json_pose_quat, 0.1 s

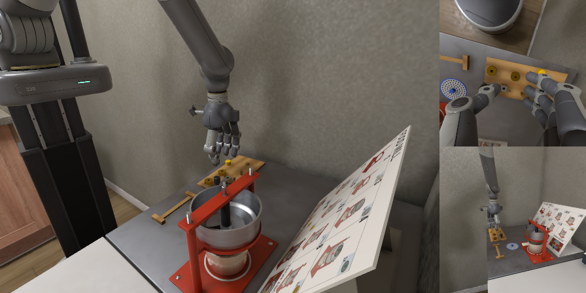R 424 378 93, -2 2 -100, -35 94 3, 48, tips 0 -37 176, 30 34 178, 0 34 178, -30 34 178. Base. Camera 943 -73 426, -69 59 -41, 67 74 -5
{"arm": {"position": [0.424, 0.378, 0.093], "rotation": [0.005, 0.176, -0.984, -0.013], "gripper": 0.048, "thumb": [0.000, -0.037, 0.176], "index": [0.030, 0.034, 0.178], "middle": [0.000, 0.034, 0.178], "ring": [-0.030, 0.034, 0.178]}, "base": [0.000, 0.000, 0.000]}

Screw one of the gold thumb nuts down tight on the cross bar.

{"arm": {"position": [0.418, 0.382, 0.071], "rotation": [0.002, 0.195, -0.981, -0.016], "ring": [-0.030, 0.034, 0.179]}}
